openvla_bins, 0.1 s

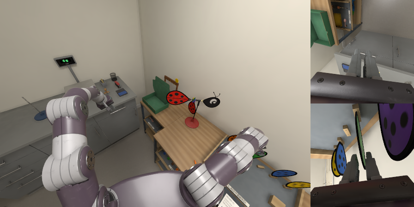R 770 357 758, 69 61 38, 22 -68 70, 20. L -327 34 784, 13 42 90, -84 52 -13, 12. Base. Camera 937, 0 -72 -69

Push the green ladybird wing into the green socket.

130 130 129 128 128 128 54 128 128 128 128 128 128 32 128 128 128
